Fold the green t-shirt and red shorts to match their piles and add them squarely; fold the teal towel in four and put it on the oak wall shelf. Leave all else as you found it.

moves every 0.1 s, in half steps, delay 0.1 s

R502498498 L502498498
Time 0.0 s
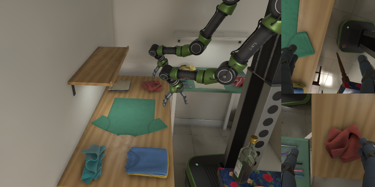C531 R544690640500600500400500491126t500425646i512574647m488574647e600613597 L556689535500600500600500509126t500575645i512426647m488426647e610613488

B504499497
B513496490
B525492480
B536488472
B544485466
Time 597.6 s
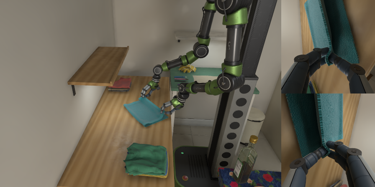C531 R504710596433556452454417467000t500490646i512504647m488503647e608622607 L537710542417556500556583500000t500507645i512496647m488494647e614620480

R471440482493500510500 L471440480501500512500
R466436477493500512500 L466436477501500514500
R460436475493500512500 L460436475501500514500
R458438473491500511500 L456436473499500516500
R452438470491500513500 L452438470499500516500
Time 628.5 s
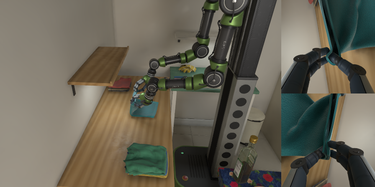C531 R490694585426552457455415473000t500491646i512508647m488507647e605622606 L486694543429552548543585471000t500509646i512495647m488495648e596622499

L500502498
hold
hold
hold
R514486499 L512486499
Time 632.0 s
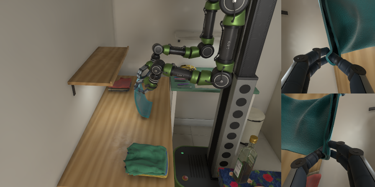C531 R496666584428555458452417472000t500491646i512508647m488507647e614623607 L492666543430555546546584470000t500509646i512495647m488495648e605623496

R454530505498502504500 L454530505
R453532507498502504500 L454532503502500504500
R456534505498500504500 L456534503504500504500
R458536505498500504500 L456536503504500504500
R458538505498500506500 L458538503504500504500
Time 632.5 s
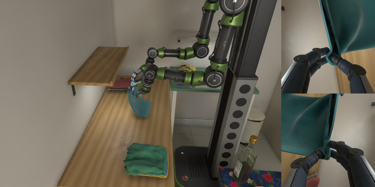C531 R486673585427553457454415474000t500491646i512508647m488507647e605622606 L482673544429552548543586471000t500509646i512495647m488495648e597622498

R458538505 L458538503
R460540505498500506500 L460540503502500504500
R460540505 L462540503502500504500
R464542503498500504500 L462542503502500504500
R462542503498500504500 L464542503502500504500
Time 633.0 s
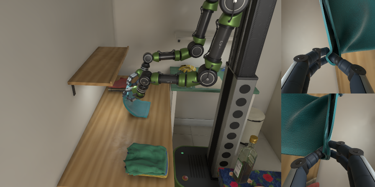C531 R477681586425549456457413476000t500491646i512508647m488507647e596621607 L473682545428549548541587473000t500509646i512495647m488495648e588621501

R466542504498500504500 L464542501504500504500
R472536504 L472536502
R480528503 L480528501
R490516501500502502500 L490516501500500502500
L498506500
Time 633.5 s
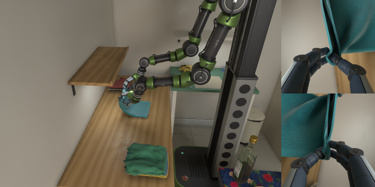C531 R471689587424547455459412477000t500491646i512508648m488507647e588619607 L466689545427547549539588474000t500509646i512495647m488495648e580620502

hold
hold
R502498500
hold
hold
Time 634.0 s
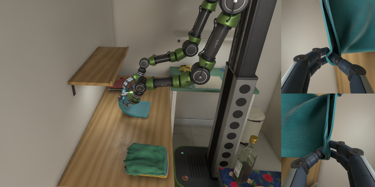C531 R471689587424547456459412477000t500491646i512508648m488507647e588619607 L466689545426546549539589474000t500509646i512495647m488495648e580620502

hold
hold
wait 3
R510504499 L510504499
R520510499 L520510497500500498500
R534516498502500498500 L534518496498500498500
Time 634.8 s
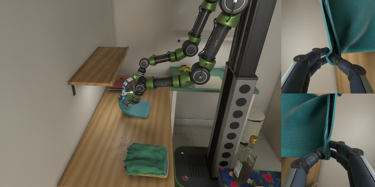C531 R472690587424547456459412477000t500491646i512508648m488507647e589620607 L467690545427547549539588474000t500509646i512495647m488495648e581620502

R544520497 L544520497498500498500
R550520496502498498500 L552522496498500496500
R552520496502498496500 L552518496498500496500
R552516496502500496500 L554516496496500496500
R554514496502500494500 L554514496496500496500
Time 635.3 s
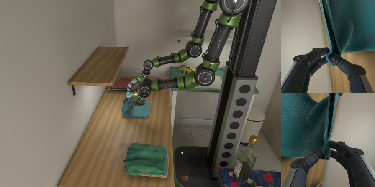C531 R481694586425549456457413475000t500491646i512508648m488507647e597621607 L477694544428549548541587473000t500509646i512495647m488495648e588621501

R554514496504500494500 L554514496496500494500
R556514496504500494500 L554514496496500494500
R554516496504500494500 L554516496496500494500
R554518498502500494500 L554518496496500494500
R552522498502500494500 L552520496496500494500
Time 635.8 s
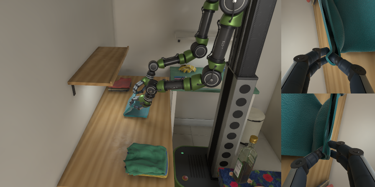C531 R492698585427554458454416473000t500491646i512508647m488507647e606622606 L488698544430554547545584470000t500509646i512495647m488495648e596622499

R550524496502500494500 L552524496496500496500
R548526495504500494500 L548526495496500496500
R546528495504500494500 L548528495496500496500
R546532497504500494500 L544530495496500494500
R542534499502500494500 L542534497496500494500
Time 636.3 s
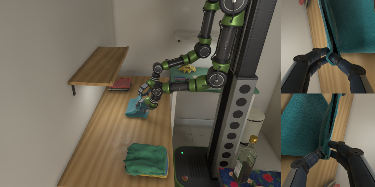C531 R503704584430558459450419471000t500491646i512508647m488507647e612623607 L498704543432558545548582468000t500509646i512495647m488495648e602623497

R540538499502500494500 L540540497496500494500
R536538499502500494500 L536540499496500494500
R530534498 L530536498496500496500
R522528498502500496500 L522526498
R514516499 L514516499
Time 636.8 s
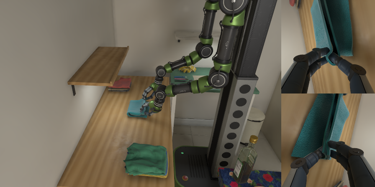C531 R509711584432561460447421470000t500491646i512508647m488507647e614623607 L504711542434561544551579467000t500509646i512495646m488495648e604623496

hold
hold
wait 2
R504502500 L504500498
R506504500502500500500t500522488i500484492m500484492 L508500499t500479489i500514493m500517491
R508508503t500506495i500497497m500497497 L510502499498502498500t500494495i500501497m500502496
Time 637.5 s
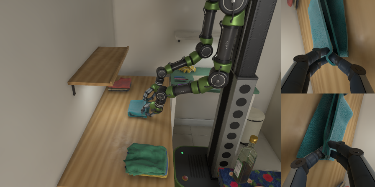C531 R510712584432561460447421469000t500491646i512508647m488507647e614623607 L505712542434561544551579466000t500509646i512495647m488495648e604623496

R510508503t500493499i500508499m500509499 L510502501t500507499i500490500m500490499
R510508503t500490499i500510499m500511499 L510502501t500510500i500488500m500487499
R510508501t500490500i500511500m500512500 L510502501t500512501i500488500m500486500
Ri500507500m500507500 Lt500507501i500493501m500492501
R506502500t500498500i500502500m500502500 Lt500502500i500498500m500498500
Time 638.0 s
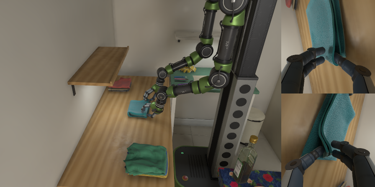C531 R511714584432562460447421469021t500480645i512519646m488519646e614623607 L507713542435562544552578465022t500520645i512481646m488481646e604623496

hold
Rt500501500 Lt500499500i500501500m500501500
hold
L504500498
R510500505 L510500495
R519500509 L519500489
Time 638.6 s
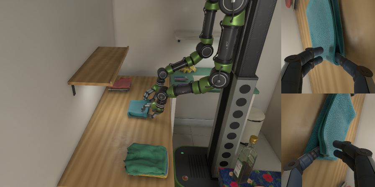C531 R512714585432562460447421469021t500481645i512518646m488519646e615623607 L507713542435562544552578465021t500519645i512482647m488482647e605623496

R529498514 L527498484
R535498517 L533498482
R535496517 L533498480
R535498517 L531498482
R527498516 L525498484
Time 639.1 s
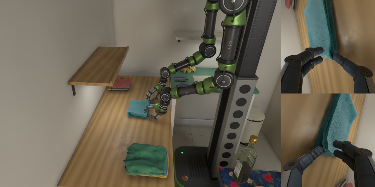C531 R518714588432562460447421469021t500481645i512518646m488519646e621622607 L513713539435562544552578465021t500519645i512482647m488482647e611622494

R521498514 L519496485
R515494509502500498500 L513494487498502498500
R510488507504500494500 L511490489496506496500
R508480505505498492500 L507482492494510494500
R506472504507496490500 L505474492495510492500
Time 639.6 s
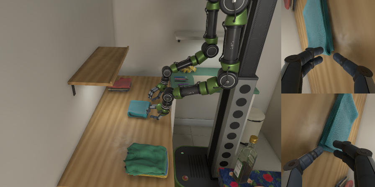C531 R521712590434565461445424467021t500481645i512518646m488519646e624622607 L516711536438565545552576462021t500519645i512482647m488482647e614622493

R506464502507496490500 L502464494495510492500
R504458502507496492500 L502460494495510492500
R504462500505498492500 L502462496494510494500
R502468500502498494500 L502470498494508494500
L502482498
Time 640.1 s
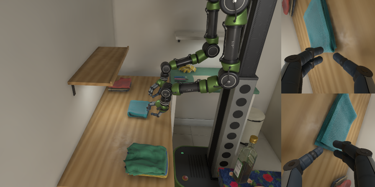C531 R522706590439569462441428463021t500481645i512518646m488519646e625622607 L517705535444569546553572456021t500519645i512482647m488482647e615622493

R500490500
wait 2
R502498500
hold
R496498498500498500500 L496498504500502500500
R486498493502496498500 L485498511498506498500
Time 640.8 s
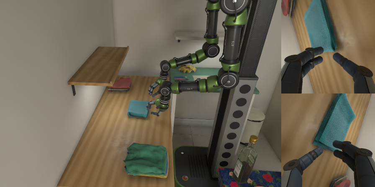C531 R521704590439570462441428463021t500481645i512518646m488519646e625622607 L517704535445570546554571455021t500519645i512482647m488482647e614622493

R471498486504492496500 L473496518496510498500
R459500481506488494500 L462496523494514496500
R453500481507486492500 L456496527494516494500
R451498480507486490500 L454496527493518491500
R455498481507486490500 L456496527492520493500
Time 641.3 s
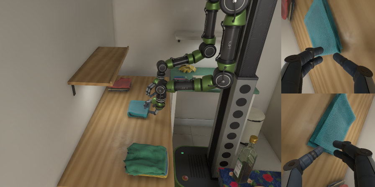C531 R514705587445574460441432456021t500481645i512518646m488519646e615623607 L509703540452574548552568448021t500519645i512482647m488482647e604623496

R457498481507486490500 L460496523492520493500
R463498483507486492500 L464498522492520493500
R465498485505488492500 L467498520492516493500
R467504488504490494500 L469504518494512496500
R469514488 L473512516
